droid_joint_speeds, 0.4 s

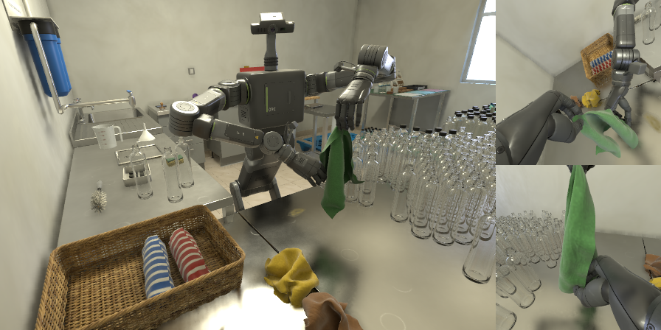R joints 81 51 -105 116 44 -22 92, 430 -48 196, -13 66 -74, 97 23 3, 0, tips 14 47 121, 20 56 125, 4 54 124, -13 50 122, -27 53 109. L joints 103 22 -87 81 108 -64 -12, 501 -24 393, 0 0 -100, -32 95 0, 0, tips 15 -49 120, 22 -60 126, 4 -57 124, -13 -54 122, -28 -55 109. Torso joints 362. Base. Camera 1114 -633 604, -85 37 -38, 42 91 -4

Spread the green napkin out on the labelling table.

[0.07, 0.03, -0.06, -0.01, 0.07, 0.02, -0.08, 1.00, 0.000, 0.000, 0.000, 0.000, 0.000, 0.000, 0.000, 0.000, 0.000, 0.000, 0.000, 0.000, 0.000, 0.000, 0.000, 0.00, 0.03, -0.03, 0.04, -0.05, 0.04, 0.11, 1.00, 0.000, 0.000, 0.000, 0.000, 0.000, 0.000, 0.000, 0.000, 0.000, 0.000, 0.000, 0.000, 0.000, 0.000, 0.000, 0.000, 0.000, 0.000, 0.000]
